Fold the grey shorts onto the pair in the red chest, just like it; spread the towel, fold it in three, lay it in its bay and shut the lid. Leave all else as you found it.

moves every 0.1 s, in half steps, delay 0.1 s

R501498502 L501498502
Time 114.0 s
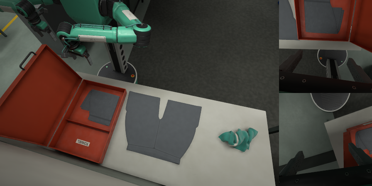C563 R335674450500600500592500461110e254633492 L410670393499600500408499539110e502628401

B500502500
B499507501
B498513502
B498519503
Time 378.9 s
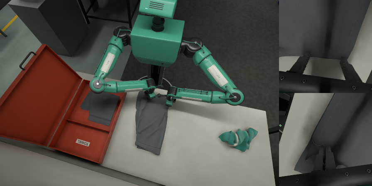C563 R516779380500600500539500408003e428698366 L555783365500600500527500596075e641701346

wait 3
R495492504499498496500
R492486507498496494500
R488480509496496491500 L499502503
R487476510497496488500
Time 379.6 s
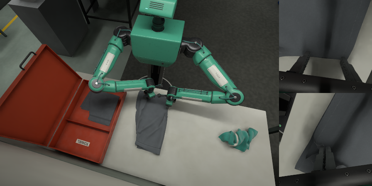C563 R515777380502600499541499409003e426697367 L555783365500600500527500596075e641701346

R484474513496494484500
R481476518495492483500
R479482519493492481500
R479492519493492481500
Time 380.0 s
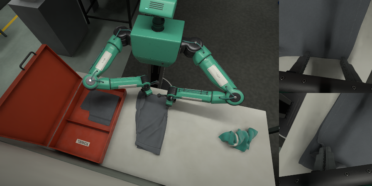C563 R512772383513599497544491411003e416695372 L555783365500600500527500596075e641701346

R479498519493492481500
R479500519493492481500
R478502521493492481500
R478504521493492481500
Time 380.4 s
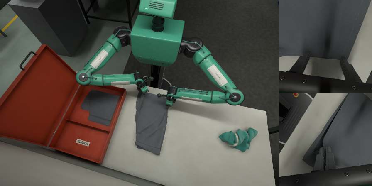C563 R507772387529595492548478415003e399698384 L555783365500600500526500596075e641701346

R480504521493492481500
R479504519493494481500
R479510519493496481500
R482514520495496481500 L501502502499500498500
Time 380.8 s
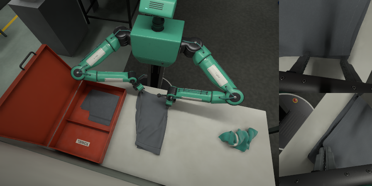C563 R502773391543590488548467419003e388701398 L555783365500600500527500596075e641701346

R485516517495496483500e464506555
R488516513495498487500e470504544
R491512510496498489500
R495508508497498493500
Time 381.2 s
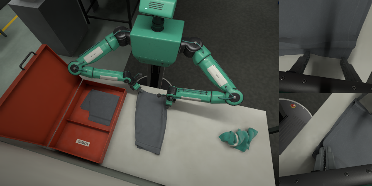C563 R499776393553584486546459421003e382703407 L555783365501600500527500596075e641701346

R497504503
hold
hold
hold
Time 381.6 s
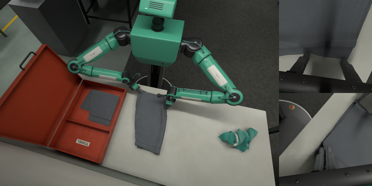C563 R498778394555582486545456422003e380703410 L555783365501600500527500596075e641701346

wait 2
R503500503
R503500503499500498500
R501498502
hold
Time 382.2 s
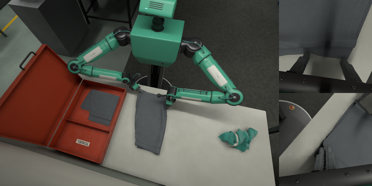C563 R498778394556582486545456422003e380704410 L555783365501600500527500596075e641701346

hold
hold
R501500502501500502510
hold
R503502501501500502500
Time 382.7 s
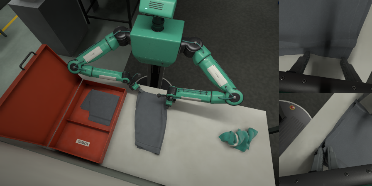C563 R498778394555582486545456422013e380704410 L555783365501600500527500596075e641701346

R503502501499500503505
R503502501499500503500
R501502502501500504507
R501502502
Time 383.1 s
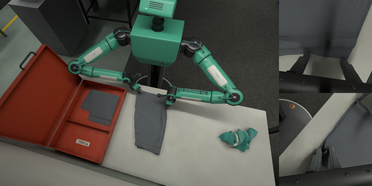C563 R499778394554583486546457422025e381704409 L555783365501600500527500596075e641701346

hold
hold
hold
R490490508500500500506
R482480514501502502513
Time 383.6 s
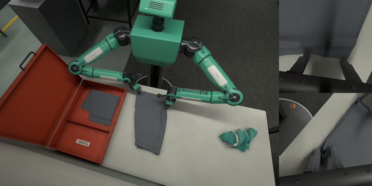C563 R498779394553584486546458422031e381703409 L555783365501600500527500596075e641701346

R482474514501504504500
R484474508502508506506
R490476502506512509500
R497486499505510507500
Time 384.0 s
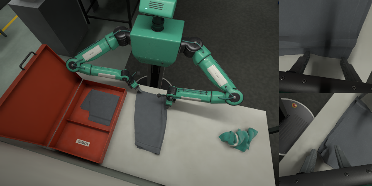C563 R495774396551585486544460420044e379701412 L555783365501600500527500596075e641701346

hold
hold
hold
hold
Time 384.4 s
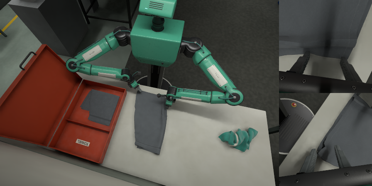C563 R494772396548587485542463417044e379700411 L555783365501600500527500596075e641701346

hold
R501494497503504503540 L500490500500500500503
R503490490505508507540e512484470 L502478499500500500505
R505486481508510510540e522482457 L501468497
R504482473511514513522e528476450 L500462494501498502500
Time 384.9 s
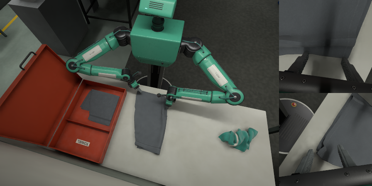C563 R495771394544589486540467414080e382698405 L555780365501600500527500596080e642699346

R505478464515518518500e536472439 L499456487
R506476455516522519500e543466434 L498452484500500500504
R506476450516524519500 L491454478500500500500
R506478444514526520500 L489456472e494466491
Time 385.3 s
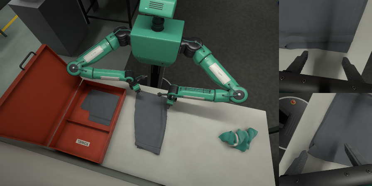C563 R496767386533594490531480407091e388693395 L554771362500600500526500597084e643694346

R505482440511528517500 L487458466
R503484437508530514503 L483460462500500500505
R504484432508530514500 L479464457
R504484428508530514500 L477466451
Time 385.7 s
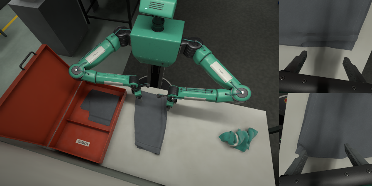C563 R497762373519598494512492401095e397687385 L551762355500600500525500597089e642688344

R502486424506532515500e544480464 L474470446
R500488423506532515500e544480465 L473474442497500499504
R500490429505526513500e536482471 L473480446
R499494442504522509500 L475486454500500500500
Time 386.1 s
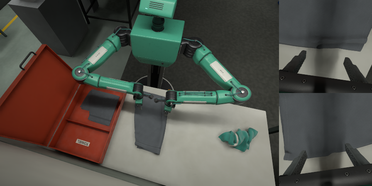C563 R498759356506600497488498401094e406683377 L546756342500600500526500597093e637684341

R498496456503516507500 L482490464
R500496468502512506500 L486492475
R500498485 L491496488
L497498497498500501503
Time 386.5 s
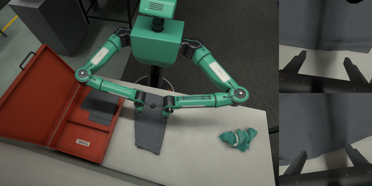C563 R498759345500600500475500403094e412681373 L542753334500600501526500597093e633683339

hold
hold
hold
hold
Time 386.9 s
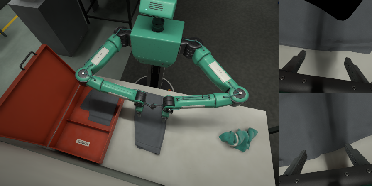C563 R498759345500600500475500403094e412681373 L542753333499600500526500597096e633683339

R497504503500500500495 L497506503500500500494e492496497
R497512503500500500489 L497514503500500500488e492502497
R495520504 L495524504
R495528504500500500495 L494532507500500500494
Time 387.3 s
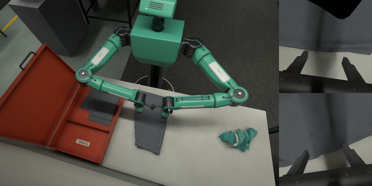C563 R498761345500600500475500403083e412682373 L541756333499600500526500597084e633683338

R495532504 L493540505
R493538505500500500497 L493548505500500500497
R495542504 L494550507
R495544504 L494550507
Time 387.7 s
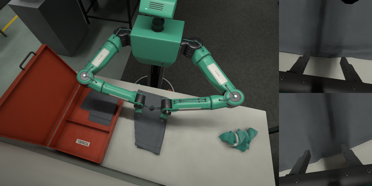C563 R496769345500600500475500403075e412686373 L540766334500600500526500597075e631688337

R498542505 L497550503
R499540503 L499550503499498498500e486522497
R499536503 L500544504e486518497
R499530503 L499536503500500500500
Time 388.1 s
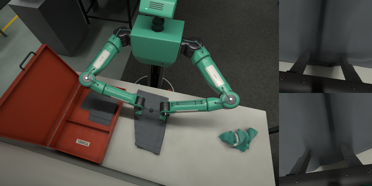C563 R496778345500600500475500403075e413692373 L539777334501600500525500597075e628694337

R501522502 L499526503
R501514502 L501518502
R499508503 L501508502
hold
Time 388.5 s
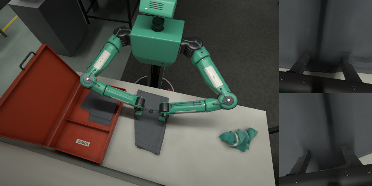C563 R496782345500600500475500403075e414695373 L539782334500600500525500597075e627697337

hold
R499508503500500500490 L501506502502500499490
R499508503500500500490 L501506502500500500490
R499508503500500500497 L501504502500500500490
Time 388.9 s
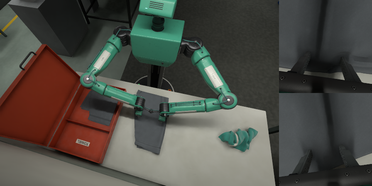C563 R496782345500600500475500403066e413695373 L539782334500600500525500597065e627697337

hold
hold
hold
R499508503502500499490 L501506502502500499490
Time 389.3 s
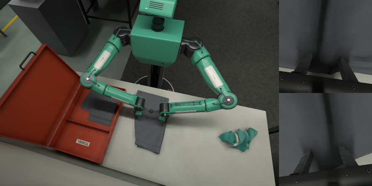C563 R496782345500600500475500403063e413695373 L539782334500600500525500597063e627697337

R499508503502500499490 L501506502502500499490
R499508503500502500496 L501504502500500500497
hold
hold
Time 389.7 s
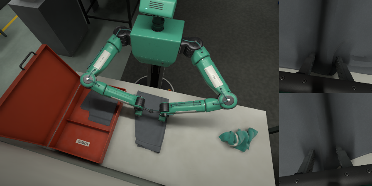C563 R496782345500600500474500403051e413695373 L539782334500600500525500597050e627697337

hold
R499508503500500500490 L501506504502500499490
R499508503500500500490 L501506504502500499490
R499508503501500502496 L501506502499500498497
hold
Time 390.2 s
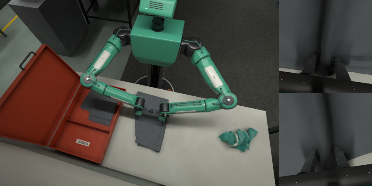C563 R496782345500600500474500403041e414695373 L539782334500600500525500597039e627697337

hold
hold
R497508503502500499490 L501506504502500499490
R497508503502500499490 L501506504502500499490
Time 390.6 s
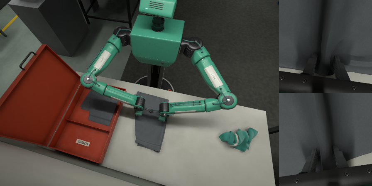C563 R496782345500600500474500403038e414695373 L539782334500600500525500597039e627697337

R499508503500500500496 L501506502500500500495
hold
hold
hold
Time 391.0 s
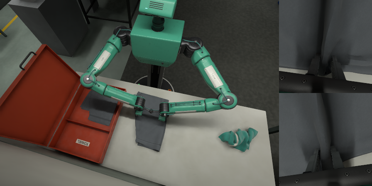C563 R496782345500600500475500403026e414695373 L539782334500600500525500597026e627697337

R497508503500500500490 L501506502500500500490
R497508503500500500490 L501506502500500500490
R499508503500500500495 L502506499500500500495
hold
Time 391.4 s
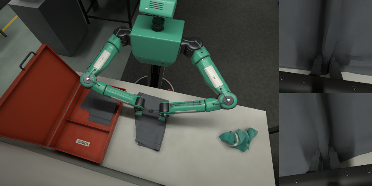C563 R496782345500600500475500403018e413695373 L539782335500600500525500597017e627697337

hold
hold
R497508503503500501492 L500506500499500498493
R497508503503500501492 L500506500499500498493
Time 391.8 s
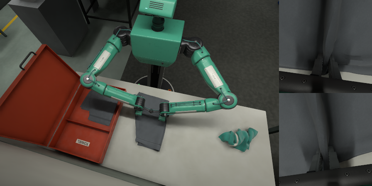C563 R496782345500600499475499403015e413695373 L539782335500600500525500597014e627697337

R496508501500500500494
R496508501500500500494
R497508503500500500495
R499508503500500500495
